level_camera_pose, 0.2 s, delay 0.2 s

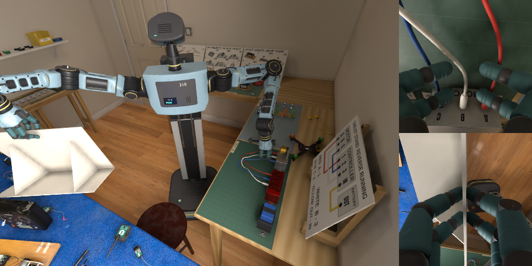R -689 409 568, -1 99 17, -2 -17 99, 0, tips 19 -6 130, 19 6 130, -19 6 130, -19 -6 130. L 319 785 736, 18 98 -9, 42 0 91, 27, tips 19 22 109, 19 -21 109, -19 -21 109, -19 21 109. Base. Camera 800, -5 62 78, 100 8 0
R328602392499599517498483599000t500500500i500500500m500500500r500500500 L580696434518598491542500591027t500500500i500500500m500500500r500500500 B500500500

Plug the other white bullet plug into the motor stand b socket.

Rt500528481i500459460m501459460r500540465 L579693435518598491542501591030t500501500i500498500m500498500r500502500
